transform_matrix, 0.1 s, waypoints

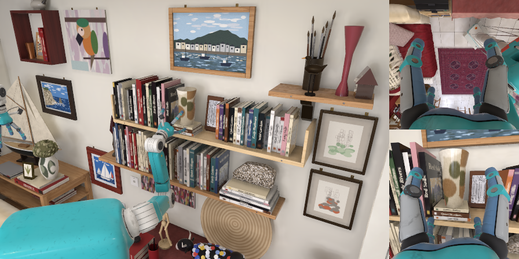R 490 -485 950, 77 -58 27, -28 -68 -68, 126, tips 0 -74 122, 74 0 122, 0 74 122, -75 0 122. L 457 283 935, 0 0 -100, 0 -100 0, 126, tips 0 73 123, 73 0 123, 0 -73 123, -73 0 123. Camera -906 -246 1450, 90 -23 -36, -24 -97 0
right matrix: -0.578 -0.275 0.768 0.490 -0.449 -0.679 -0.581 -0.485 0.682 -0.681 0.268 0.950; gripper: 0.126; thumb: 0.000 -0.074 0.122; index: 0.074 0.000 0.122; middle: 0.000 0.074 0.122; ring: -0.075 0.000 0.122
left matrix: 1.000 0.001 0.000 0.457 0.001 -1.000 -0.001 0.283 0.000 0.001 -1.000 0.935; gripper: 0.126; thumb: 0.000 0.073 0.123; index: 0.073 0.000 0.123; middle: 0.000 -0.073 0.123; ring: -0.073 0.000 0.123

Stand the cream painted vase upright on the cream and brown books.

done
